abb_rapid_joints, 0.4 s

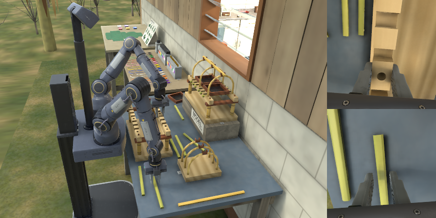R joints 30 31 -20 121 -14 15 -123, 283 -429 38, 0 0 -100, 100 0 0, 26. L joints -17 42 19 103 -37 54 -30, 409 4 175, 0 0 -100, -100 0 0, 28. Torso joints 572. Base. Camera 53 -1481 1093, 22 84 -50, 97 -24 1
T_ROB_R: MoveAbsJ [30.4,31.4,-19.6,120.8,-13.9,14.9,-123.0], vmax, fine, tool0;
T_ROB_R: g_MoveTo 25.7;
T_ROB_L: MoveAbsJ [-17.3,42.4,18.6,103.0,-37.1,53.8,-30.4], vmax, fine, tool0;
T_ROB_L: g_MoveTo 27.7;
Set_torso [572.2];
Set_base [0.0,0.0,0.0];

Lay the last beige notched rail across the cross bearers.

T_ROB_L: MoveAbsJ [-17.4,43.5,18.0,103.3,-37.9,52.4,-29.9], vmax, fine, tool0;
T_ROB_L: g_MoveTo 0.3;
Set_base [0.0,-0.2,0.0];
